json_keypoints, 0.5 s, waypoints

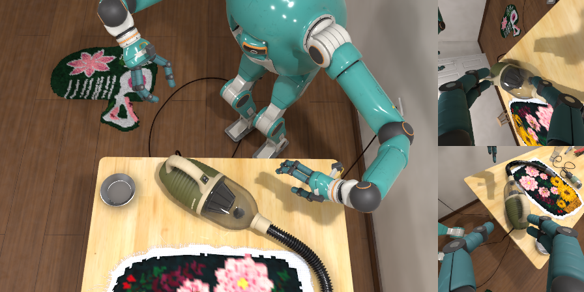R 534 29 332, 4 72 -70, 98 11 17, 56, tips 0 -38 145, 12 35 146, -12 35 146. L 433 428 212, 16 -76 -63, -6 63 -77, 71, tips 0 45 146, 12 -44 147, -12 -44 147. Camera 878 610 1354, -30 -31 -90, -72 70 0
{"right": {"points": [529.6, -56.4, 416.2, 497.1, 25.4, 326.2, 571.7, 33.5, 338.7], "thumb": [0.0, -38.3, 145.4], "index": [11.5, 34.8, 146.5], "middle": [-11.5, 34.8, 146.5]}, "left": {"points": [413.8, 518.9, 288.2, 430.1, 456.6, 177.1, 435.1, 398.9, 247.8], "thumb": [0.0, 44.8, 145.8], "index": [11.5, -43.6, 146.9], "middle": [-11.5, -43.6, 146.9]}}

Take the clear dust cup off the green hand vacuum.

{"right": {"points": [556.1, 14.1, 401.6, 526.4, 75.3, 295.5, 601.6, 86.1, 308.7], "thumb": [0.0, -37.7, 145.4], "index": [11.5, 36.7, 146.4], "middle": [-11.5, 36.7, 146.4]}, "left": {"points": [449.4, 484.0, 295.5, 489.9, 463.3, 175.3, 443.1, 390.6, 207.4], "thumb": [0.0, 44.8, 146.0], "index": [11.5, -44.2, 146.9], "middle": [-11.5, -44.2, 146.9]}}
